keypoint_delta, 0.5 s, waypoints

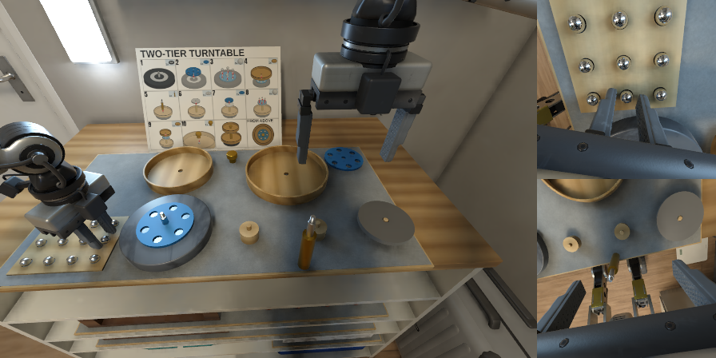R 107 184 266, 0 100 0, 100 0 5, 110. L -332 389 272, 0 100 0, 25 0 97, 26. Base. Camera 422, 0 66 75, 100 0 0

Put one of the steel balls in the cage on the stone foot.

L500506500496499485504499516
